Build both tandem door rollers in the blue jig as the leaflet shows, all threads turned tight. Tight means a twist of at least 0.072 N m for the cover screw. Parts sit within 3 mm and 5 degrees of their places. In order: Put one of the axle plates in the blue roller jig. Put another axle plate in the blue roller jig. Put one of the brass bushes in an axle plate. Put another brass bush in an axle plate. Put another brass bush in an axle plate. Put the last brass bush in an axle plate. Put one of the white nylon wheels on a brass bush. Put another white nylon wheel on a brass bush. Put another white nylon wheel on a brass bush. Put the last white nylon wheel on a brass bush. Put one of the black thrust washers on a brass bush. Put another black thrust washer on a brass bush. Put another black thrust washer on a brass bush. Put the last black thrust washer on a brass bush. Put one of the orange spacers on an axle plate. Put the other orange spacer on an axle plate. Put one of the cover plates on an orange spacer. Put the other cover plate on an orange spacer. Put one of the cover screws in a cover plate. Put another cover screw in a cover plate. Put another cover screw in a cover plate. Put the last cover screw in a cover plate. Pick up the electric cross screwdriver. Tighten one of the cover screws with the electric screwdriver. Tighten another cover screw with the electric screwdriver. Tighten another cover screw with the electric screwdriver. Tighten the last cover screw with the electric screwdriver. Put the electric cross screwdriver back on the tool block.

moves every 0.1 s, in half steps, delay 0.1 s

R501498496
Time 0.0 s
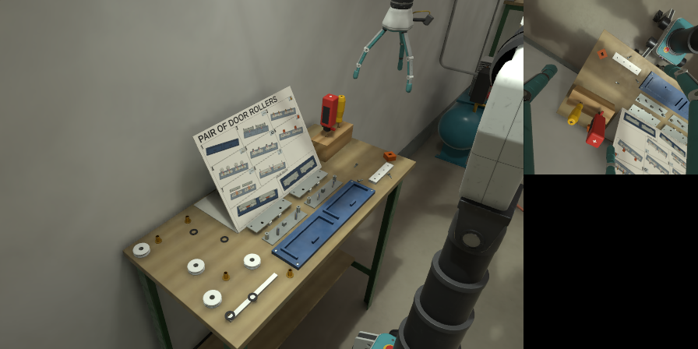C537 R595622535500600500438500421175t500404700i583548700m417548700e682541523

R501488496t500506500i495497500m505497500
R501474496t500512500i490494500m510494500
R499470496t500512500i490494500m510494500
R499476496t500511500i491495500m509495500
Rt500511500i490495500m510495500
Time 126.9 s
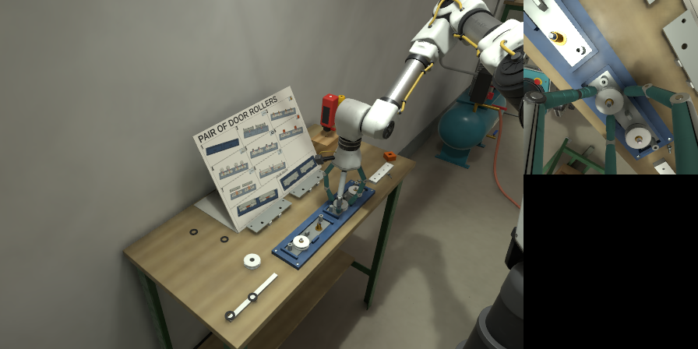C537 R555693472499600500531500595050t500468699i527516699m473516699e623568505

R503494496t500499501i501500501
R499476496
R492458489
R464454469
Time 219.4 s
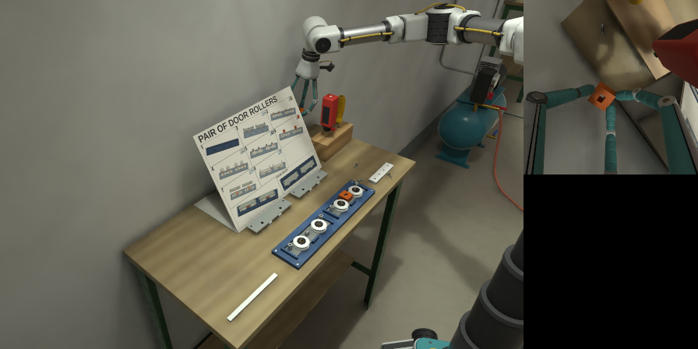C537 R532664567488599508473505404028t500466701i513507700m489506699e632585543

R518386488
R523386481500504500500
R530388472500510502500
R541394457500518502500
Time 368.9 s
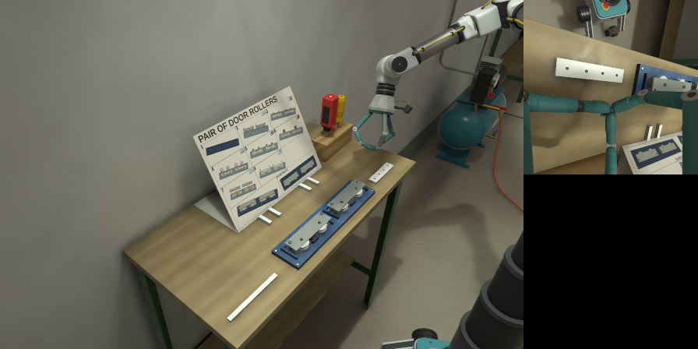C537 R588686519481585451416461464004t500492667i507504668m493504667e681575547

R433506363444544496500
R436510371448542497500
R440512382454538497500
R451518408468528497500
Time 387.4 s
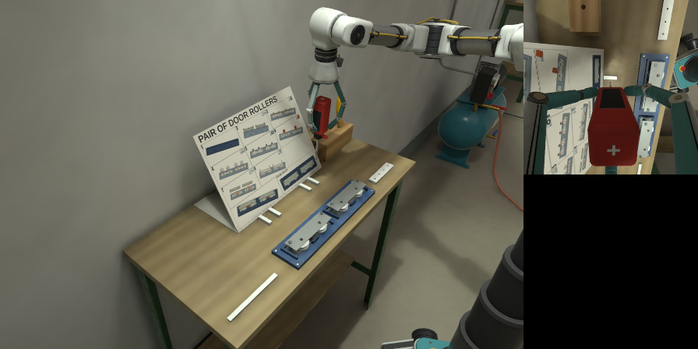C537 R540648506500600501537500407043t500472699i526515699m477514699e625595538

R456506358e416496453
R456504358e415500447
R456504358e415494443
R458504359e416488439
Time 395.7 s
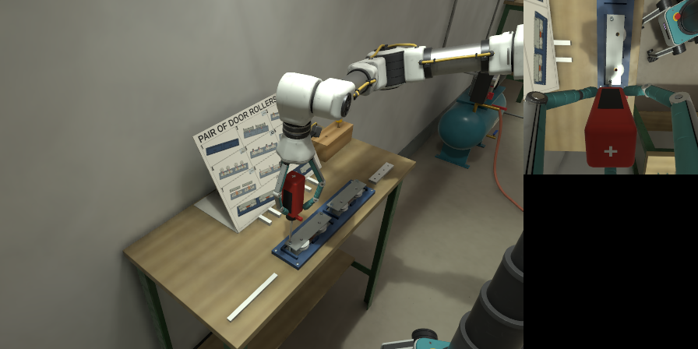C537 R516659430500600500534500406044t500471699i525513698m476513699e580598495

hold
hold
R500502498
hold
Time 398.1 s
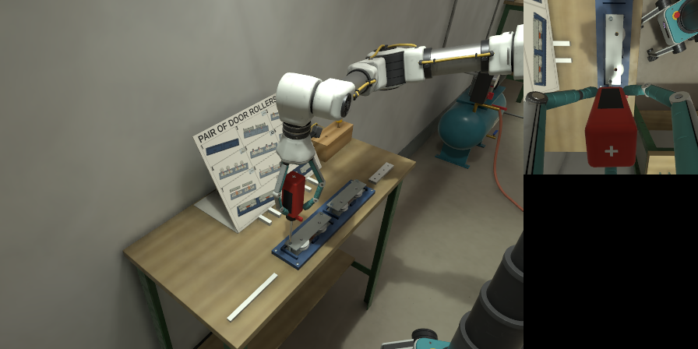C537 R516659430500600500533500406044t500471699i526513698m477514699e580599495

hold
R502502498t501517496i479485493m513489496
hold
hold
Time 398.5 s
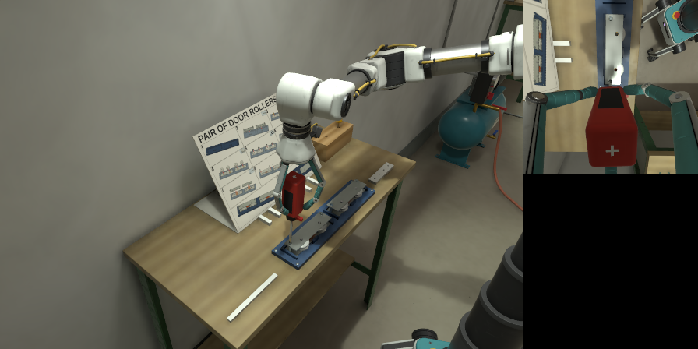C537 R516659430500600500533500406044t500471699i526513699m477514699e580599495

hold
hold
R502496498500500500500
Rt501517496i479487494m512488496
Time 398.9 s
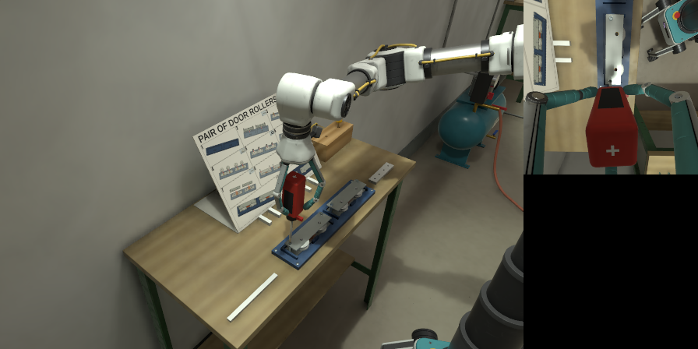C537 R516659430500600500533500406044t500471699i527512699m478514699e580599495

hold
Rt501517496i477487493m512486496
hold
hold
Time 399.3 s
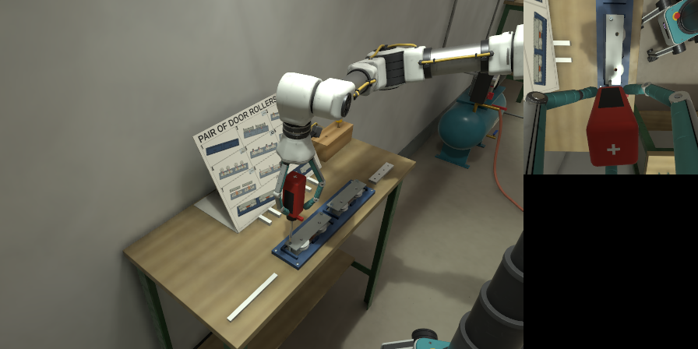C537 R516659430500600500534500406044t500471699i527512699m478514699e580598495

R500498498500496500500
R500496498500488500500
R500496498500482500500
R502496498500482500500
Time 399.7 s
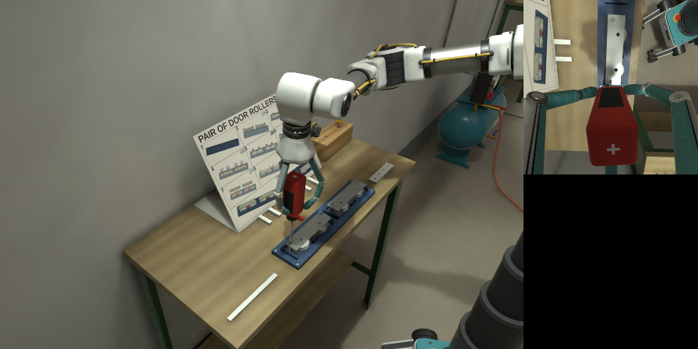C537 R516658430500600500537500407044t500471699i527513699m477514699e580598495

R502496498500484500500
R502496498500484500500
R502492498
R502486498500492500500
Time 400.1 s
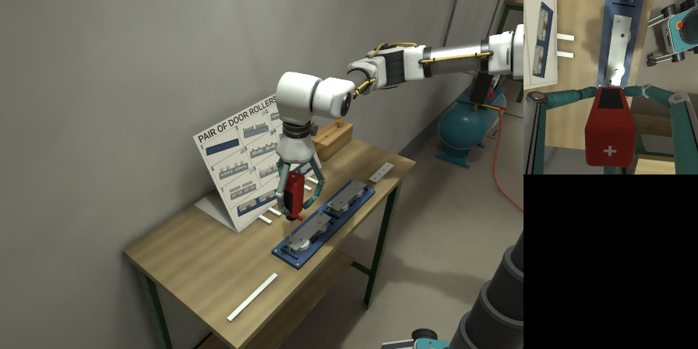C537 R516658430500600500545500411044t500471699i524514699m475512699e580598495

R508474503
R514458512t501518496i481484493m515490495
R533460535502504500500
R556470563502508500500t501517496m516491495e539474576
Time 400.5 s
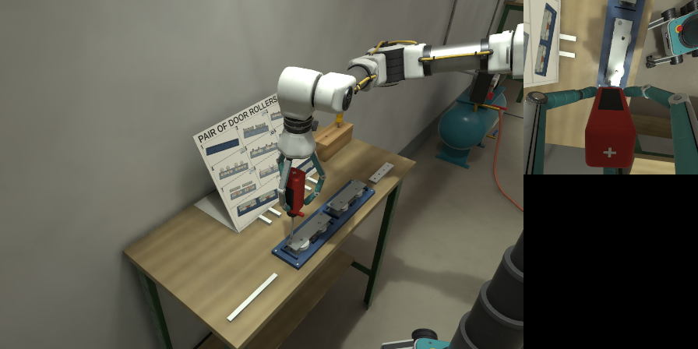C537 R517655432500600500548500412044t500471699i524514699m474511700e581597496

R575484586500512500500e558472601
R587492597500514498500e575478612
R591496600498514498500e582490605
R587498595498514498500t501518496i481483493m516492495e585496595
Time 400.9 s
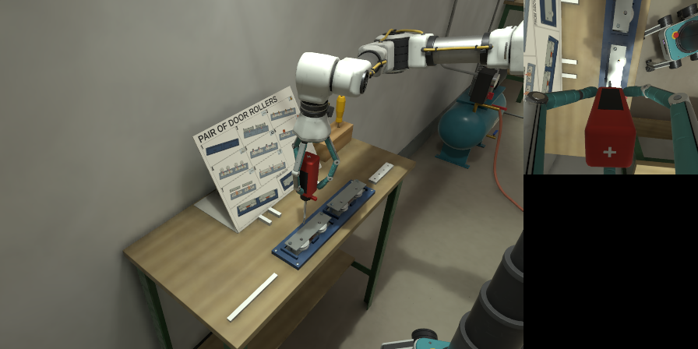C537 R528653445500600500542500409044t500471699i524514699m475512700e588593509

R572504577500512498500e574500575
R551512554500508498500e553502550
R530512529t501517496i482483493
R514508512500502498500
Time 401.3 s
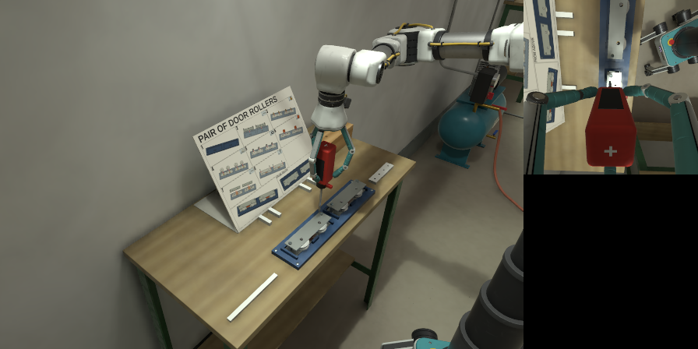C537 R538654457500600499537499407044t500471699i525514699m476513699e600593522

hold
hold
hold
hold
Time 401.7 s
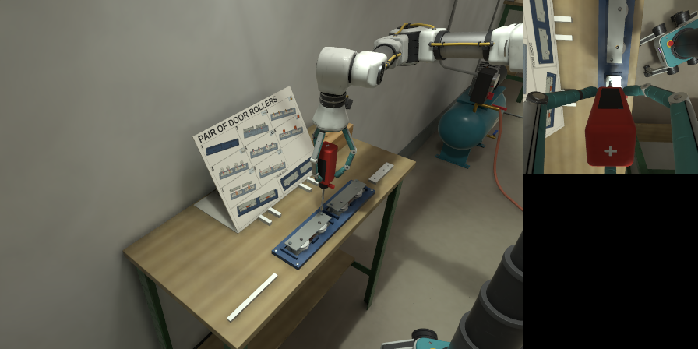C537 R539655458501600499536499407044t500471699i525513699m476513699e602593524

hold
R503500496
R501504494
R501508494
R501512494
R503516496
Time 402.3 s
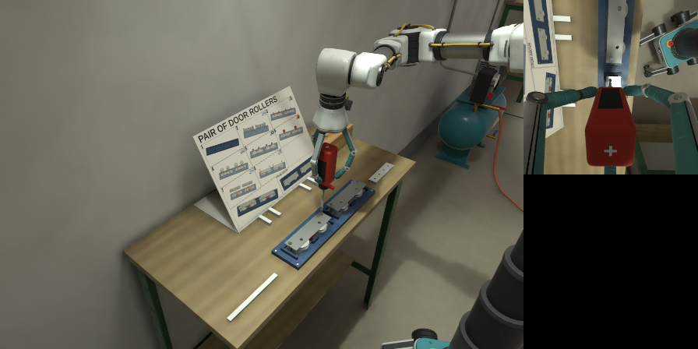C537 R539656458501600499536499407044t500471699i525513699m476513699e602594524

R503518496
R502518498
R502518498500502500500
hold
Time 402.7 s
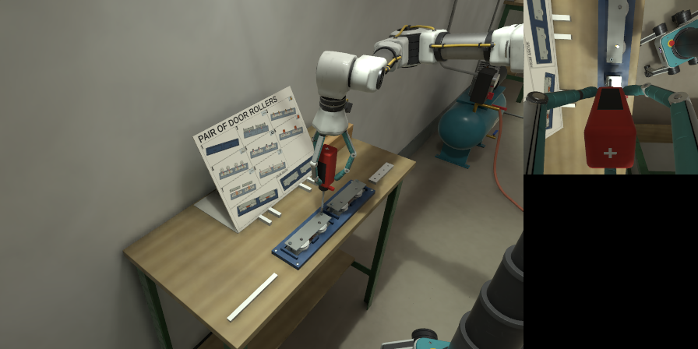C537 R539658457501600500536500407043t500471699i526513699m477513699e602595523

hold
hold
R503516496
hold
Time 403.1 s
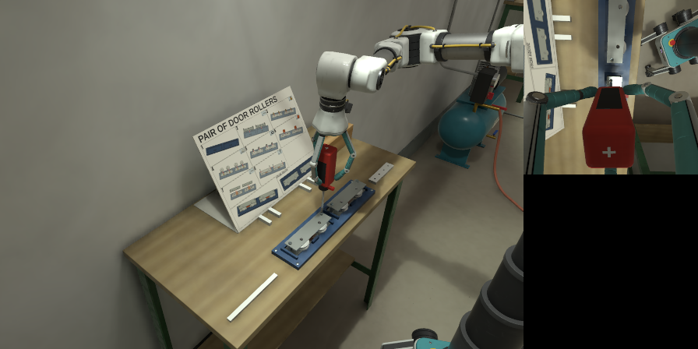C537 R539658458500600500535500406043t500471699i527512699m478513699e602595523

hold
R505516497t501517496i480486494m512490496
hold
R505516497
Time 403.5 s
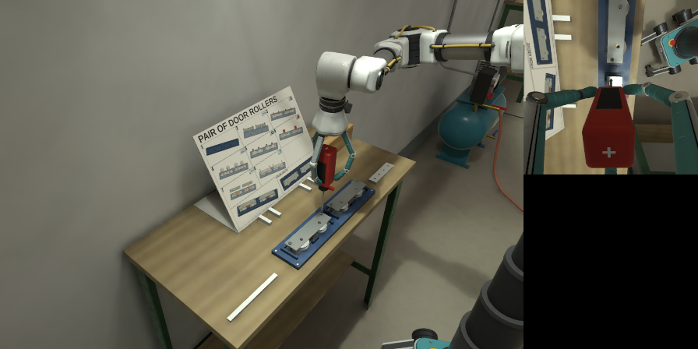C537 R539658458500600500535500406043t500471699i527512698m478513699e602595523

hold
R505516497
hold
hold
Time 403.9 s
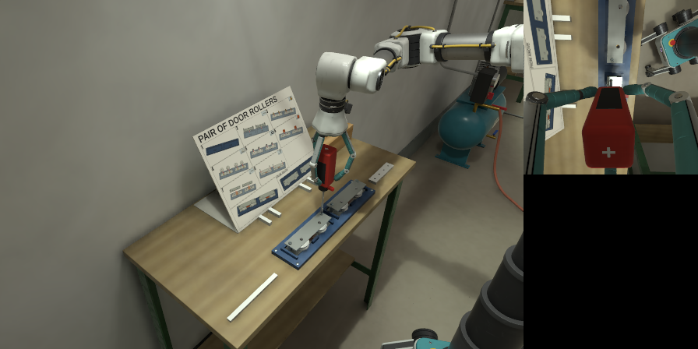C537 R539658458500600500535500406043t500471699i526512698m477513698e602595523

R505516495
hold
hold
R503516496
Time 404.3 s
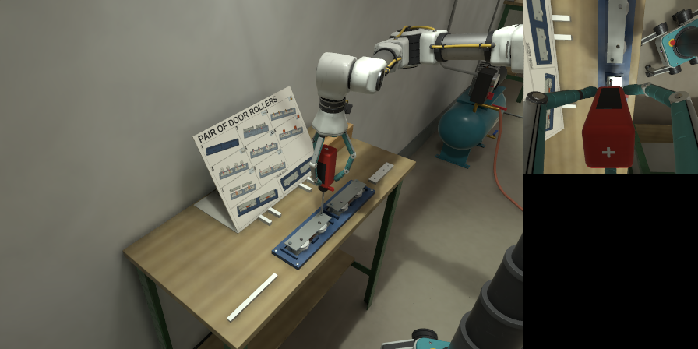C537 R539658458500600500535500406043t500471699i526512698m477513698e602595523

hold
R505516497
hold
R505508497
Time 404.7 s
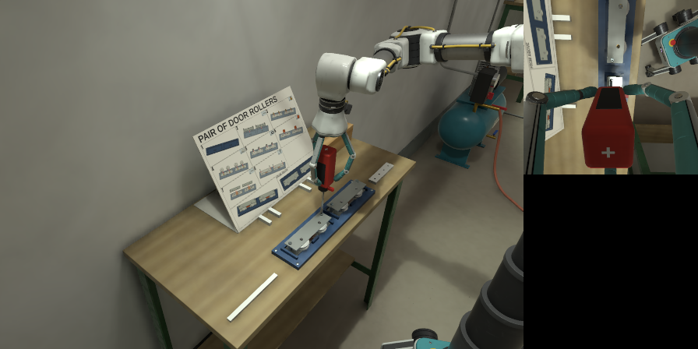C537 R539659458500600500535500406043t500471699i526512698m477513698e602595523

R505502497
R505500497500502500500
hold
Rt501517495i479486493m513489496
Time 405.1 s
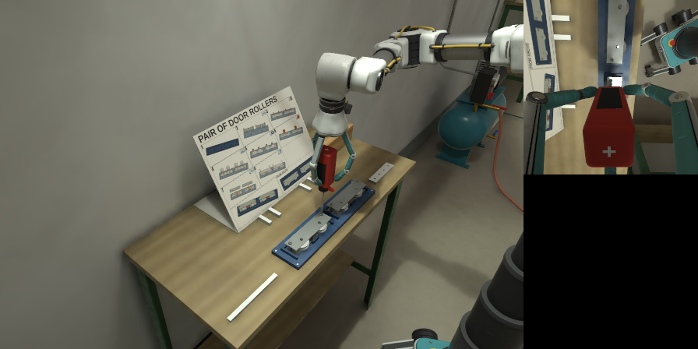C537 R539659458501600500535500406043t500471699i526513699m477513699e602595523

hold
hold
hold
R503502496
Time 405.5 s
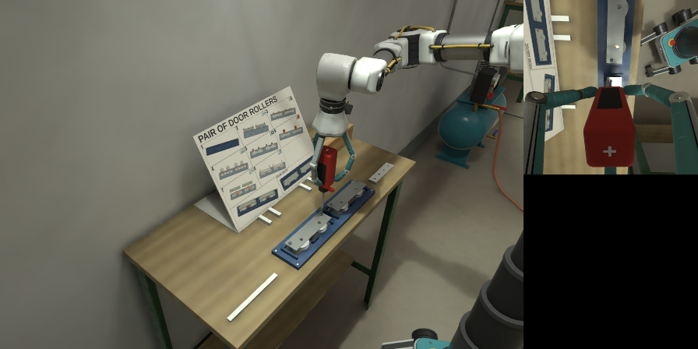C537 R539659458500600500535500406043t500471699i526513699m477513699e602595523

hold
hold
hold
hold
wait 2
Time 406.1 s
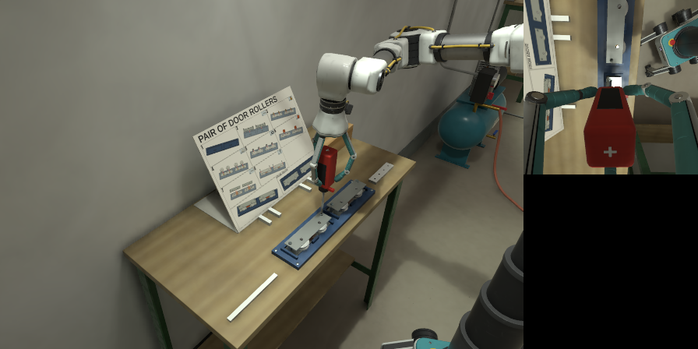C537 R539659458500600500535500406043t500471698i526513699m477513699e602595523

hold
R502496498500500500500
hold
hold
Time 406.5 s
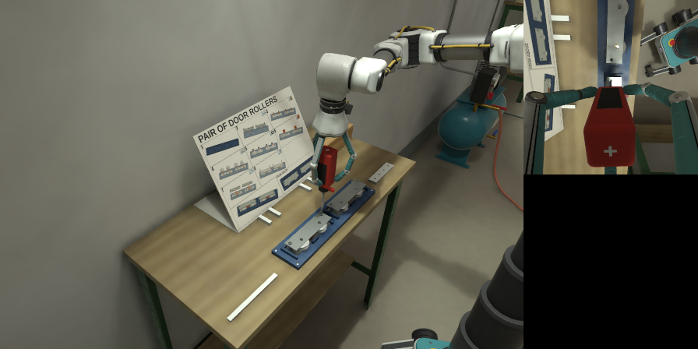C537 R539659458501600500535500406044t500471698i526512699m477513699e602595523

Rt501517496i478487493m512487495
hold
R501496496500500500500
R501496496500492500500
R501496496500486500500
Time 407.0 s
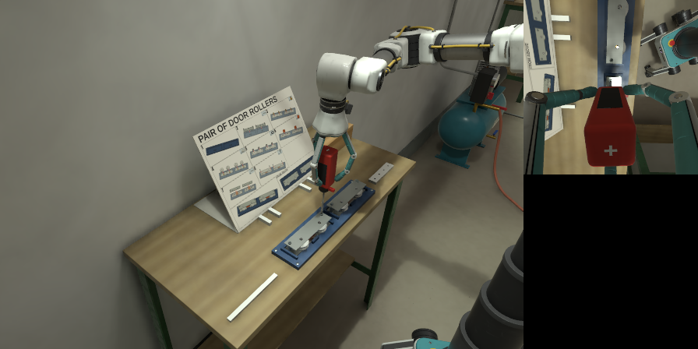C537 R539659458501600500536500407043t500471699i526512699m477513699e602595523

R503496496500482500500
R503496496500482500500
R503496496500484502500
R500494498502486502500t501518496i481485494m514490496
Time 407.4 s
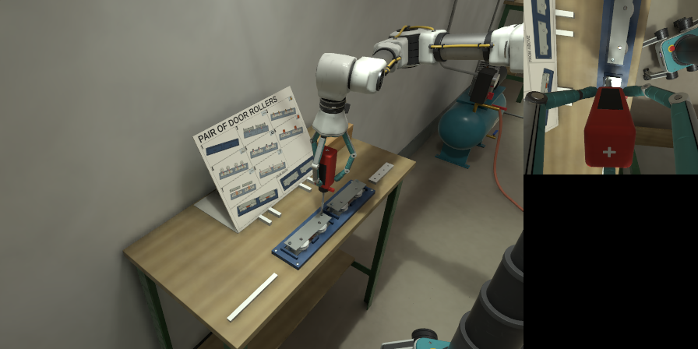C537 R540658457501600500544499410043t500471699i524514699m475511699e602595523

R500490498502488502500
R502482498
R509468505500498500500t501518496i481484493m515491495
R520458517498506500500
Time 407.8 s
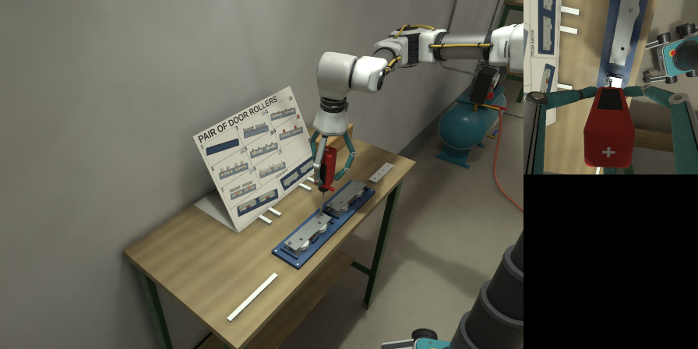C537 R539657458500600500549500413044t500471699i524514699m475511699e602595523

R539464540498516502500
R553480556498522502500
R551500554498522502500t501517496i482483493m516492495
R539512540498516502500
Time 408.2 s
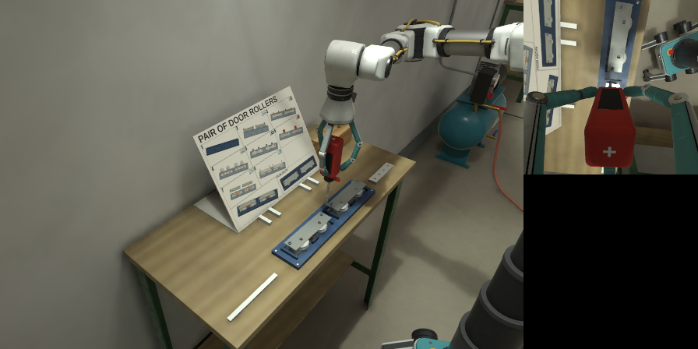C537 R545653464499600499542499409044t500471699i524514699m475512699e607592528

R521514521
Rt501517496i482484494
hold
hold
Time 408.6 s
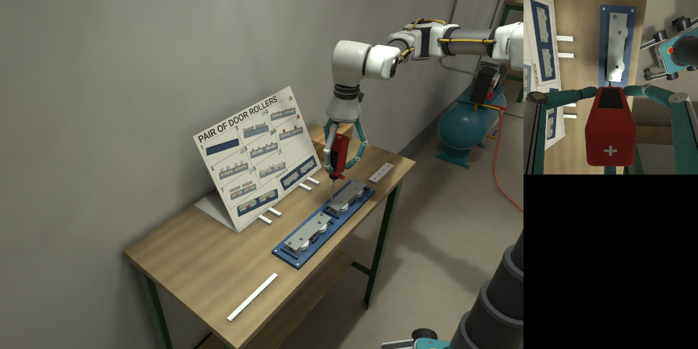C537 R548656468499600498538499407044t500471699i525513699m476513699e614593533

Rt501518495i480483492
hold
hold
R508496499t501517496i481484493m514491496
R512500502
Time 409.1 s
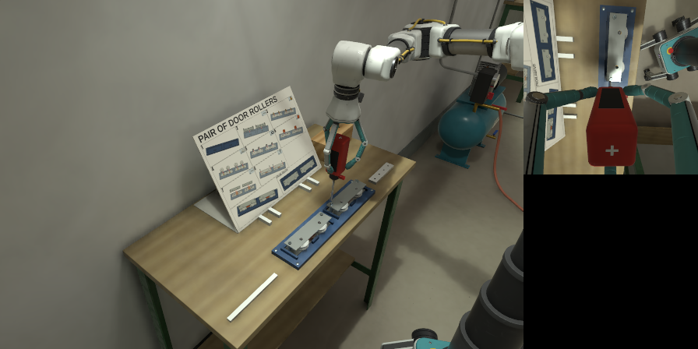C537 R548656468499600498537499407044t500471699i526513699m476513699e614593533

R512504502
R508508501
R504514499
R503518496
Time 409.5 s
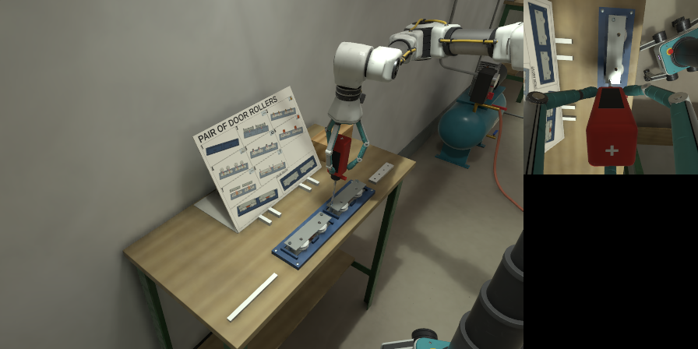C537 R549657468499600498537499407044t500471699i526513699m476513699e615593533

R503516496
R505514497500502500500
R503514496
hold
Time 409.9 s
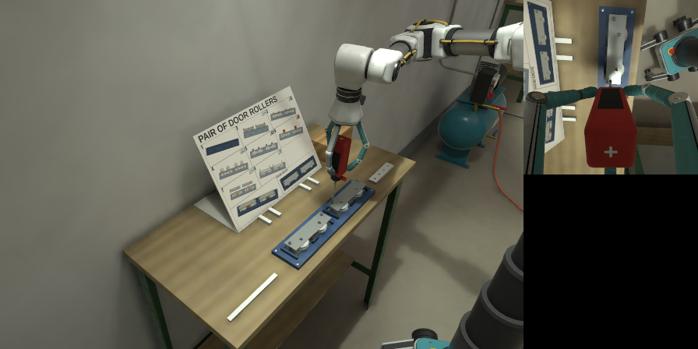C537 R549658468498600499537499407043t500471699i526513699m477513699e615594533

hold
hold
hold
R505514497
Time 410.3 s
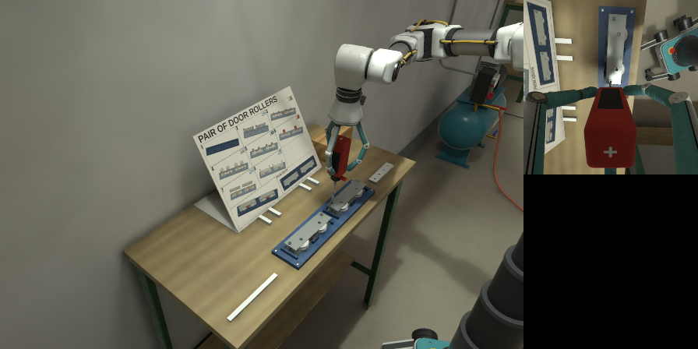C537 R549658468498600499537499407043t500471699i526513699m477513699e615594533

hold
hold
hold
R503514496
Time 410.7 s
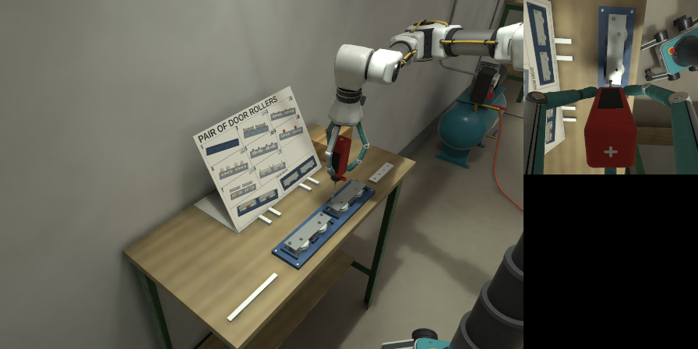C537 R549658468498600499537499407043t500471699i526513699m477513699e615594533

hold
hold
hold
R505512497
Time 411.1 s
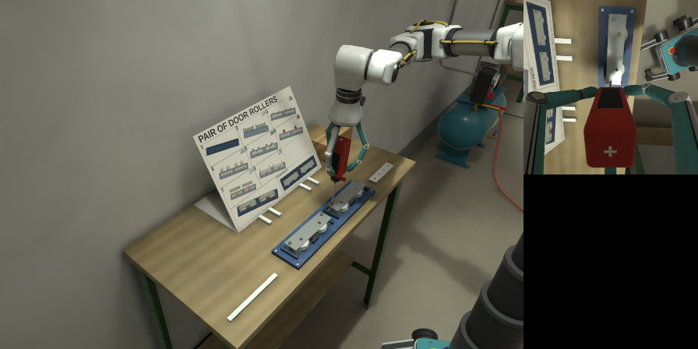C537 R549658469498600499537499407043t500471699i526513699m477513699e615594533

hold
hold
R503514496
R503512496
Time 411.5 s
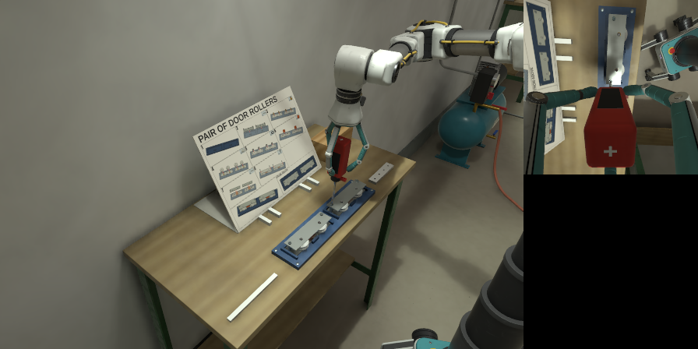C537 R549658469498600499537499407043t500471699i526513699m477513699e616594533

R503504496500502498500
R505498497
R503498496
hold
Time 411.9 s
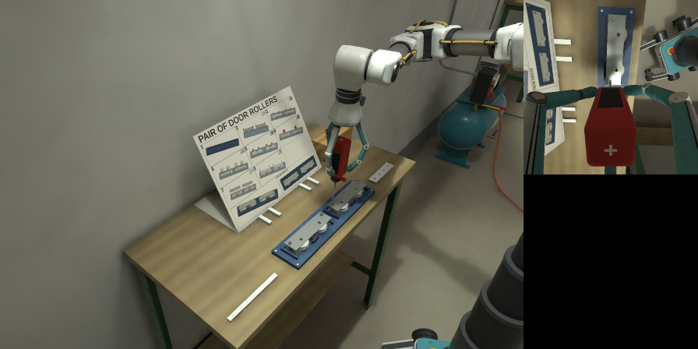C537 R549658469499600499536499407043t500471699i526513699m477513699e615594533

hold
hold
hold
hold
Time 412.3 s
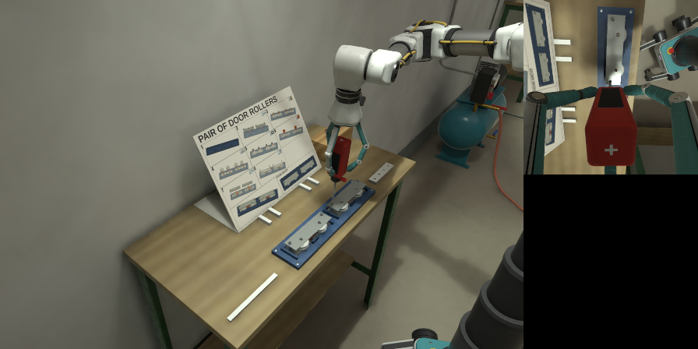C537 R549658469499600499536499407043t500471699i526513699m477513699e615594533

hold
R503500496
hold
hold
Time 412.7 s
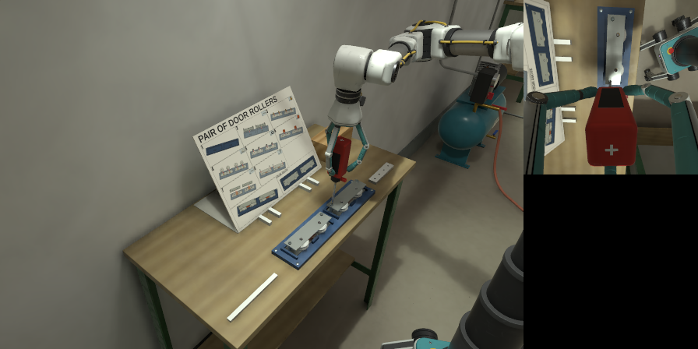C537 R550658468499600499536499407043t500471699i526513699m477513699e615594533

hold
hold
hold
hold
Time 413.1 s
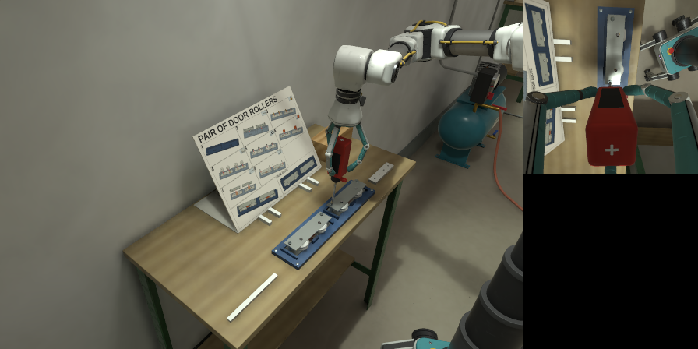C537 R550658468499600499536499407043t500471699i526513699m477513699e615594533

hold
hold
hold
hold
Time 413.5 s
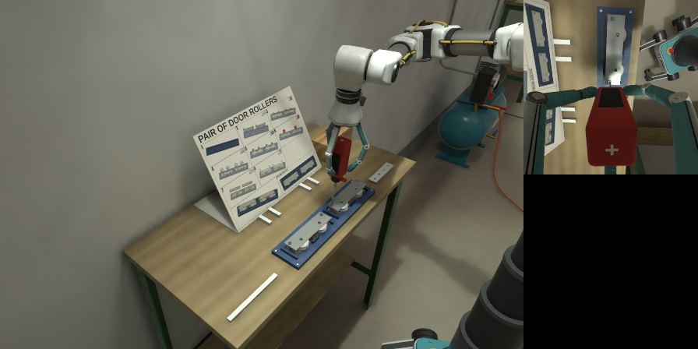C537 R550658468499600499536499407043t500471699i526513699m477513699e615594533

R502502498500502500500
hold
hold
Rt501517496m512491496
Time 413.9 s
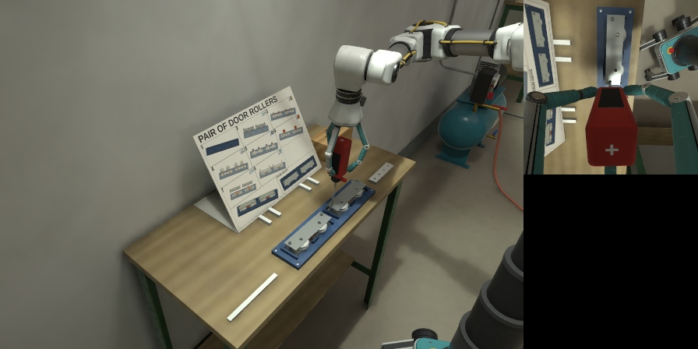C537 R550658468499600499535499406043t500471699i526513699m477513699e615594533

hold
R501500496
hold
hold
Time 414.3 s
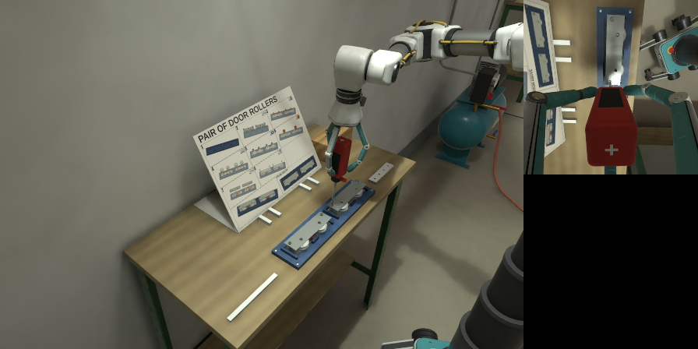C537 R550658468499600499535499406043t500471699i526513699m476513699e615594533

hold
hold
hold
hold
